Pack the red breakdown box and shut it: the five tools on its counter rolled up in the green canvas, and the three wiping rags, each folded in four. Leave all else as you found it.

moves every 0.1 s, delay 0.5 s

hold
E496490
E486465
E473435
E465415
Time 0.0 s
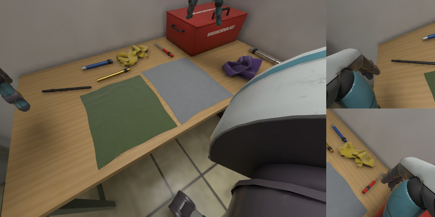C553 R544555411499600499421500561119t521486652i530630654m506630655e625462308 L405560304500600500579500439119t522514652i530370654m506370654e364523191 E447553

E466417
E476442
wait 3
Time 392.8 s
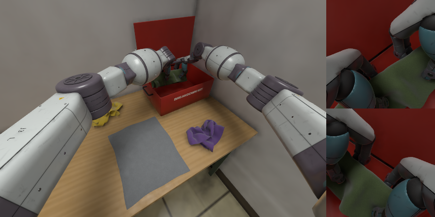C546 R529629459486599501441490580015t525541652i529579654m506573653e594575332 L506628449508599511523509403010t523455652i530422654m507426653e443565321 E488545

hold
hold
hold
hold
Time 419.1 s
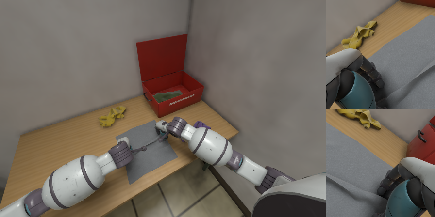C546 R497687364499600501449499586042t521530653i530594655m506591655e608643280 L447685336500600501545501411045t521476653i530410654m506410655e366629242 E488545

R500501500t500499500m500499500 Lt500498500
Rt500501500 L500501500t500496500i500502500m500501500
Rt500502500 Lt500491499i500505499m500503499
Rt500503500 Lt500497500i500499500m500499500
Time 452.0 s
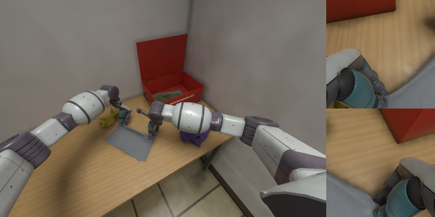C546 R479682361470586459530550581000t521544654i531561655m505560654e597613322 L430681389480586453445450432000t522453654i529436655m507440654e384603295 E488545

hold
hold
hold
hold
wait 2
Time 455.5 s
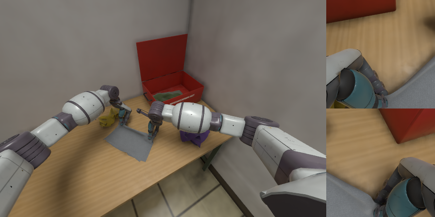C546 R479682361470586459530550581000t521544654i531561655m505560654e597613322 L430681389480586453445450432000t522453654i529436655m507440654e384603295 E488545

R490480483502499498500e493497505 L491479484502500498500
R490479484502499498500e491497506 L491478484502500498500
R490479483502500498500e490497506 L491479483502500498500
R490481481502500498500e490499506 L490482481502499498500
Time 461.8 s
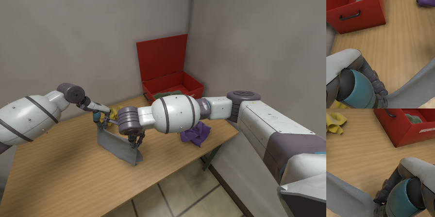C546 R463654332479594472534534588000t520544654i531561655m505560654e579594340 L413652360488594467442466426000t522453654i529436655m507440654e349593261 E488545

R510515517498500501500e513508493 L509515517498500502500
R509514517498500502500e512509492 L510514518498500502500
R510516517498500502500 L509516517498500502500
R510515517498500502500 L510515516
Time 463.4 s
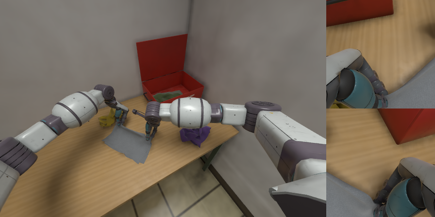C546 R477677357472588461531547583000t520544654i531561655m505560654e596600331 L427676385482588455445453431000t522453654i529436655m507440654e376603290 E488545

hold
R500499500
hold
L500501500
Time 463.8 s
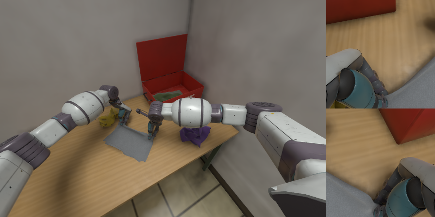C546 R479682361471586459530549582000t520544654i531561655m505560654e597600330 L430681389480586454445451432000t522453654i529436655m507440654e383604295 E488545

hold
hold
hold
Rt504532487i498481491 Lt503469487i499522490m500509495
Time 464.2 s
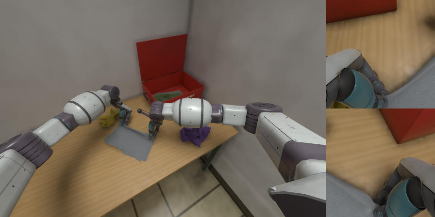C546 R480683362471586459530549582000t520544654i531561655m505560654e598601330 L430682390480586453446451432000t522453654i529436655m507440654e385604296 E488545

R500499501t503525492i498488495m501495497 L500499501t502477492i500516494m500505497
Rt502510497i499501499m501504499 Lt500492497i500500499m500496499
R501499502t501506499i500506501m501505500 L501499502t499496499i498499499m500495500
Rt502502499i501508500m501508500 Lt499500499i499495499m500492501
R501499502501500500500t501502500i501504499m500505500 L501499502501500500500t500496499i499493500m500496501
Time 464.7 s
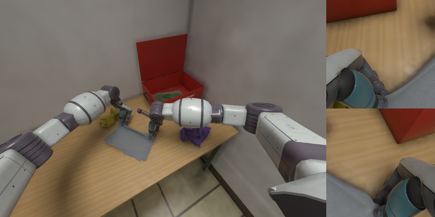C546 R480683362471586459530549582000t520544654i531561655m505560654e598601330 L430682390480586453446451432000t522453654i529436655m507440654e385604296 E488545

R501498502502500499500t501497500i500506498m500506500 L501498502502500499500t500500499i499489499m500495500
R501498502t500498500i500502499m500502500 L501498502t500500499i500496499m500499500
R501499501501500499500t500495500i500504500m500504500 L501499502501500499500t500505500i500498499m500496500
R501499502502500499500i500501501m500502500 L502499502502500499500t500504500i500502500
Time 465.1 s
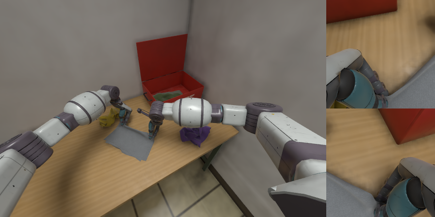C546 R480683362471586459530549582000t520546653i529566655m506565654e598601330 L430682390480586453446451432000t521453654i530436655m506437654e385604296 E488545

R502497504504500498500t500494500i500504501m500505500 L502497504504500498500t500506500i500498500m500495500
R503494505506500497500t500497500i500501500m500502500 L503494505506500497500t500503500i500499500m500498500
R503493505507500496500t500495500i500504500m500504500 L503493506507500496500t500505500i500496500m500495500
R503493505507500496500t500498500i500502500m500501500 L503494505507500496500t500502500i500498500m500498500
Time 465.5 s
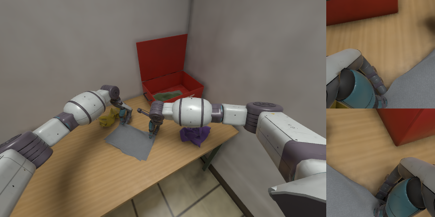C546 R480682363471587460530548582006t521546653i530572654m506572654e598600330 L431681391481587455445452431003t521452653i529426655m506431654e385604296 E488545

R503494506507500496500t500496500i500505500m500504500 L503495505507500496500t500505500i500495500m500495500e490501492
R503493506508500496500t500499500i500502500m500502500 L503494505507500496500t500502500i500498500m500498500e490500492
R502491505508500495500t500496500i500504500m500505500 L502490505508500495500t500505500i500495500m500495500
R501487503507500496500t500498500i500501500m500502500 L502487503508500495500t500502500i500498500m500498500
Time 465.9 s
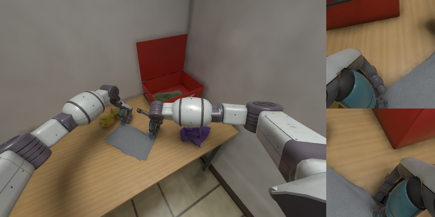C546 R481681364474590464531543585015t521540653i530575655m506576654e598599330 L431680393483590459444457429011t521458653i529426654m506426654e383604295 E488545

R500485501507501496500t500495500i500504500m500504500e496491506 L501485501508500496500t500505500i500495500m500495500
R501485500507500496500t500498500i500502500m500501500 L501486500507500496500t501502500i500498500m500498500
R500485501507500496500t501495500i500505500m500504500 L501486501507500495500t501505500i500495500m500495500
R501486501507500496500t501493500i500507500m500507500 L500487502506500496500t500507500i500493500m500493500
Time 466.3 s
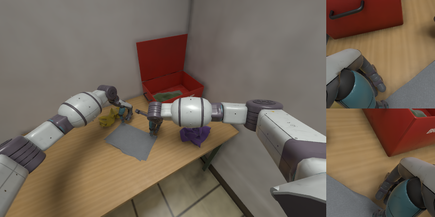C546 R483679367479594474534532589022t521537653i530579654m506579654e597598331 L433678395488594468442467425019t521462653i530422654m506422654e380605291 E488545

R500491501t500490500i500509500m500510500 L500492501504500497500t500510500i500491500m500491500
Rt500493500 Lt500508500i500493500m500493500
R500500501500500499500 L500500500m500496500
R500501500
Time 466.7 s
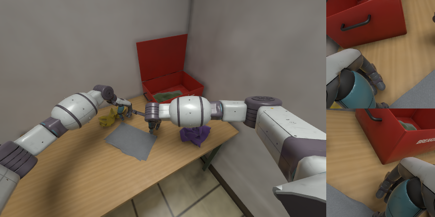C546 R484673369484597484535521591030t521533653i530583654m506583654e596595334 L434672397493597479440479423028t521466653i530418654m506417654e375605287 E488545

hold
R499500501500498500500t500499500i500501500 L499499497501498500500t500501500i500499500m500499500
R498498503501494499500 L498498491501495499500
R497497505503490499500t500498500i500502500m500502500 L496498483502491499500t500502500i500498500m500498500
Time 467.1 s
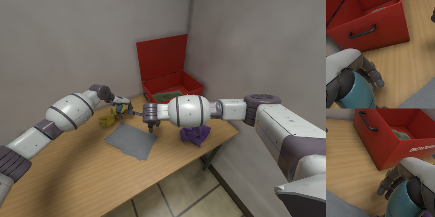C546 R484669369487599490536514592048t521524653i530592654m506592654e595594335 L434668397498599485440486421046t521475653i530409654m506409654e373606284 E488545

R495496506504486499500 L496497477503487498500
R493496507504484500500t500497500i500503500m500503500e505489502 L495497473504484498500t500503500i500497500m500498500
R492496508504482500500e506488503 L495497472504483497500m500498500
R493497508504482500500t500497500i500503500m500502500e507489501 L496497474504483498500t500503500i500497500m500497500
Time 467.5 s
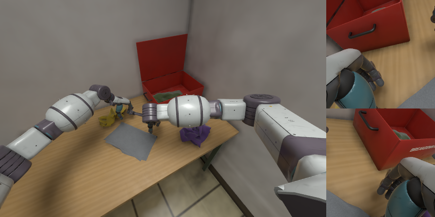C546 R484670369488599490535514593050t521523653i530593654m506594654e595594334 L434668397498599485440487421049t521477653i530407654m506407655e372606283 E488545

R494499507504482500500e508493500 L497499474503484498500m500498500
R493497507504483501500t500497500i500502500m500502500e508492499 L499498476503484498500t500503500i500498500m500498500
R493499506503483501500t500498500e508493499 L499500476502483499500
R492499506503482501500t500498500i500502500m500503500e507493500 L500500476502483499500t500503501i500498501m500498500
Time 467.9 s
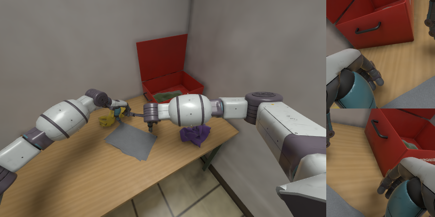C546 R482669372491599493519509598054t521521653i530595655m506596654e596591335 L433667389502599489454491412053t521479653i530405654m506405655e365608273 E488545

R492500505502482501500m500502500e507492500 L500501477502483500500m500498500
R492500505501482502500t500497500i500503500m500503500e506492500 L502501479501483500500t500502500i500497500m500497500
R492499506501482502500e505490501 L503500481501483500500
R492500504500482501500t500497500i500503500m500502500 L504501481500483500500t500502500i500497500m500498500
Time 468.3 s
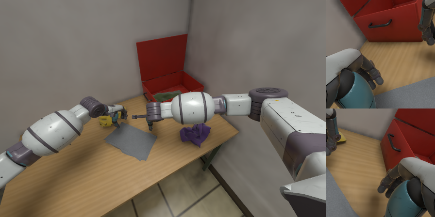C546 R479668375493600496494504600059t521518653i530598654m506598654e598587336 L431666379507600495476497403059t521482653i530402654m506402655e358610260 E488545

R490502502500482501500 L505503480500483500500
R487501502500482501500t501498500i500502500m500502500 L506501482500482500500t501503500i500498500m500498500e507512494
R485503500500482501500 L505503481500482501500m500498500
R484504498499482501500t500498500i500502500m500503500 L505504482500482501500t500502500i500498500m500497500
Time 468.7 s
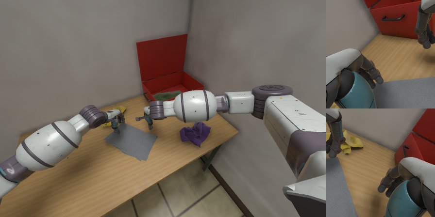C546 R476667377493600497469500595064t521516653i530600654m506601654e600584336 L431666370509600500500500400065t521485654i530400655m506399655e357614252 E488545

R483504498499482501500t500498500m500502500 L506505482500482500500
R482505498499482501500t500497500i500502500m500502500e485487510 L507506483500482500500t500502500i500498500m500498500
R481506497499482501500i500502500e482486511 L506507484499482501500
R482507497499483501500t500497500i500503500m500502500e480485511 L507508485499483501500t500503500i500497500m500497500
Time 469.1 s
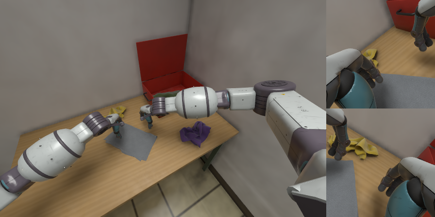C546 R472667378493600496446499584069t521513653i530603654m506603654e600580337 L433666362510599503524500403069t521487653i530397655m506397655e359619247 E488545

R482507497499483501500m500502500 L506508486499483500500
R483509497500482500500t500498500i500502500m500503500 L506510487500482500500t500503500i500497500m500497500
R484512498500482500500t500498500i500502500m500503500 L506513490499482501500m500498500
R487515499500484500500t500497500i500502500 L508517493499484501500t500503500i500497500m500497500e523517506
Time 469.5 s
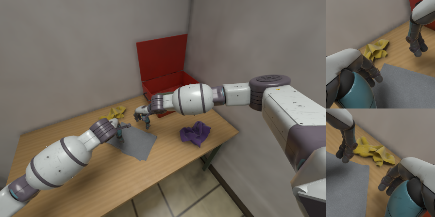C546 R465669377493600493427499568074t521511653i530605654m506605654e595576341 L435668355509599506548501412074t521489653i530395655m506395655e363626244 E488545

R491518501500487500500t500497500i499503500m500502500 L508520498499487501500
R495516501500492500500m500502500 L507517501499491501500
R497510499499496501500 L504510501
R500502500
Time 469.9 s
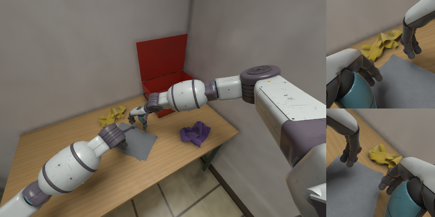C546 R458672376494599491412499548079t521508653i530608655m506608654e586570345 L437671350508599509568501427080t521492653i530392655m506392654e370633243 E488545

R500499500500500500500
hold
hold
R500505499 L500505499
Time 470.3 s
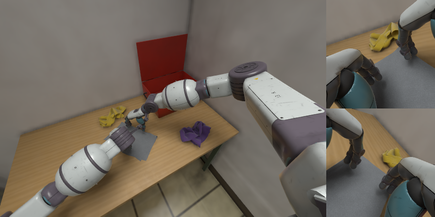C546 R454679376496599490405499531085t521505653i530611655m506611654e578570347 L439678348506599509581500441085t521495653i530389655m505389654e379639245 E488545

R500510498 L500510498
R500514496 L499513497501500501500
R499513497e496505500 L499512498
R498512497 L499512497
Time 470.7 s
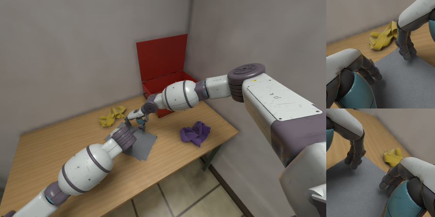C546 R453679376496599490405499530086t521505653i529611655m506611654e577571348 L439678348506599509581501442085t521495653i530389655m505389654e379640245 E488545

R498512498501500501500 L499512497
R499508498 L499508498
hold
hold
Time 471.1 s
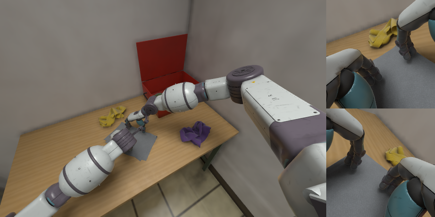C546 R453683375496599490405499530086t521505653i529611655m506611654e577573347 L439681347505599509581501442085t521495653i530389655m505389654e379640244 E488545

Lt500501500
hold
hold
Rt501504500i500496500m500496500 Lt500497500i500502500m500503500
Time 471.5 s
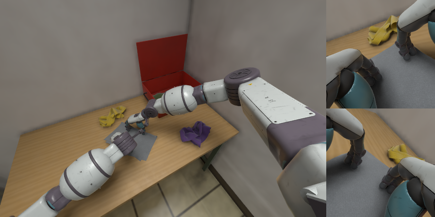C546 R453686374495599491405498530086t521505653i529611655m506611654e575575347 L439685347505599510581502442085t521495653i530389655m506389654e379641242 E488545

R500503501t501506500i500495500m500495500 L500503500t500495500i500503500m500505500
Ri500495500m500495500
Rt500506500i500495500m500495500 Lt499495500i500503500m500505500
Rt500506500i500495500m500495500 Lt499495500i500503500m500505500
Rt500506500i501495500m500495500 Lt499495500i500504500m500505500
Rt500506500i501495500m500495500 Lt499495500m500505500
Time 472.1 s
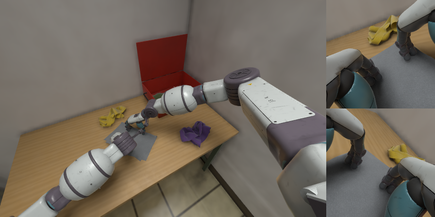C546 R453687374495599491405498530083t521506653i529609655m506610654e575575347 L439685347505599510581502442084t522494653i530390655m506389654e379641242 E488545

Rt500506500i500495500m500495500 L500503501t500495500i500504499m500505500
Rt500507500i500495500 Lt500495500i500504499m500505500
R501503501i500495500m500495500 Lt500494500i500505500m500505500
Rt500506500i500495500 Li500505500
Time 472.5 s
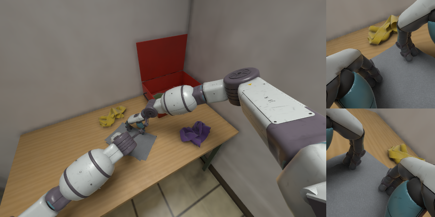C546 R452687375495599491405498530075t521509653i529602655m506605654e575575347 L439685347505599510581502442077t522492653i530394655m506394654e379641242 E488545

Rt500506500i500495500m500496500 Lt500494500i500505500m500504500
Ri500495500m500496500 Lt500494500i500505500m500504500
Rt500506500i500495500m500496500 Li500504500m500504500
Ri500495500m500496500 Lt500495500i500504500m499504500
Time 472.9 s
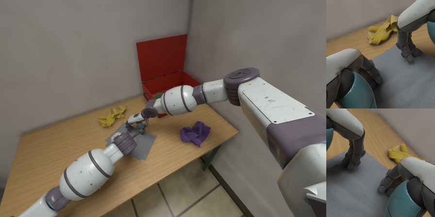C546 R452687374495599491405498530066t521512653i530596655m506601654e575575347 L439685347505599510581502442070t522490653i530399654m506399654e379641242 E488545

Rt500506500i500495500m500496500 Lt500495500i500504500m499504500
Ri500495500m500496500 Lt500494500i500504500m500504500
Rt500505500i500495500m500496500 Li500504500m500504500
Rt500505500i500495500m499496500 Lt500494500i500504500m500504500
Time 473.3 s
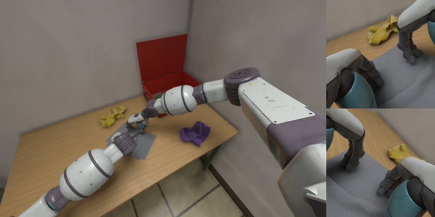C546 R453687374495599491405498530057t522515653i530590655m506597654e575575347 L439685347505599510581502442061t522486653i530405654m506403654e379641242 E488545

Rt500506500i500495500m499496500 Li500504500m500504500
Ri500495500m500496500 Lt500495500i500504500m500504500
Rt500506500i500495500m500496500 Lt500495500i500504500m500504500
Ri500495500m500496500 Lt500494500i500504500m500504500
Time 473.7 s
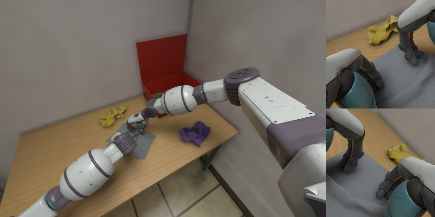C546 R453687374495599491405498530049t522519653i530583655m506592654e575575347 L439685347505599510581501442054t522483653i530410654m506407654e379641242 E488545

Rt500505500i500495500m500496500 Li500504500m500504500
Rt499505500i500495500m500496500 Lt500494500i500504500m500504500
R500503501500500500500t499506500i500495500m500496500 Lt499494500i500504500m499504500
Ri500494500m500496500 Lt499494500i500504500m499504500
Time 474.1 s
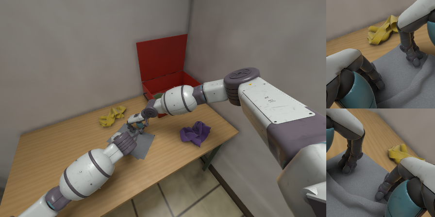C546 R453687374495599491405498530040t522523653i530577655m506588654e575575347 L439685347505599510581501442046t522480653i530415654m506411654e379641242 E488545

Rt500506500i500494500m500496500 Lt500494500i500504500m500504500
Rt500506500i500494500m500496500 Lt500493499i500504500m500504500
Rt500506500i500494499m499495500 L499504500i500504500m500504500
Rt500506500i500495499m499495500 Lt500494500i500504500m500504500
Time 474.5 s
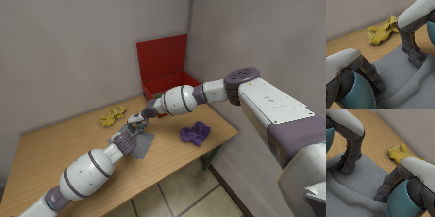C546 R453687374495599491405498530031t522526653i530571655m506584654e575575347 L439685347505599510581501442037t522476653i530420654m506415654e379641242 E488545

Rt500506500m500495500 Li500504500m500504500
Rt500506500m500495500 Lt500495500i500505500m500504500
Rt500507500m500495500 Lt500494500i500505500m499504500
R501504501t500507500m500495500 Lt499494500i500505500m499505500
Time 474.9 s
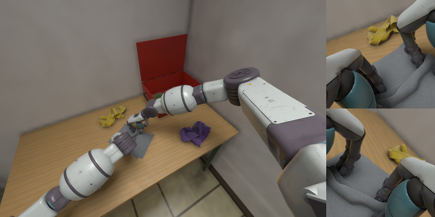C546 R452686374495599491405498530020t521532653i530565655m506580654e575575347 L439685347505599510581502442027t522470653i529425654m506419654e379641242 E488545

Rm500494500 Lt499494500i500505500
Rt500506499i500497499m500498499 Lt500493500i500505500m500505500
Rt501518495i499490496m500495497 Lt500493499i500506499m500505500
Rt503528490i499483493m500491496 Lt500492499m500505500
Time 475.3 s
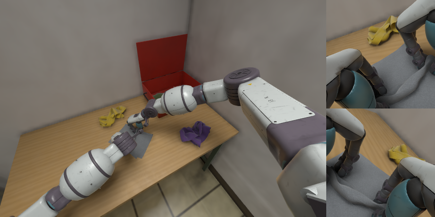C546 R452686374495599491405498530011t522536654i530561655m506575655e575575347 L439685347505599510581502442019t522466653i529430655m506423654e379641242 E488545

Rt504533488i498480491m500490496 Lt500496499i500502499m500501499
Lt501486496i500508497m500504498
Ri493484492 Lt502475492i499516494m500507497
Ri496481491 Lt503467488i499521491m501510496
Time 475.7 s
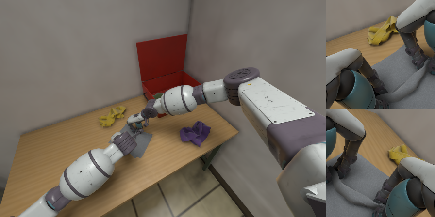C546 R452686374495599491405498530007t521539654i530561655m506572655e575575347 L439685347505599510581502442009t522461654i529436655m506427655e379641242 E488545

hold
Rm501494497 Li500521491m500508497
Lt503468487i500522490
hold
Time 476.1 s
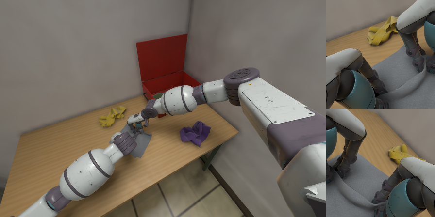C546 R452687374495599491405498530000t519545653i532560654m506567653e575575347 L439685347505599510581502442005t522459654i530437655m506429654e379641242 E488545

Lt503467487
Lm501507497
hold
hold
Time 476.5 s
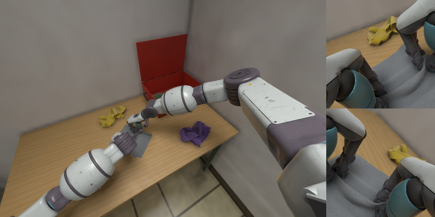C546 R452687374495599491405498530000t518546652i529562655m506567653e575575347 L439685347505599511581502442002t522458654i528438655m506434653e379641242 E488545

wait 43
R501499503 L499500500
R501493503 L499495500e497497503
R501486503 L499488500e496495504
R500480503 L500482500e496494505
R500477501 L500479499
R500478500 L500480499
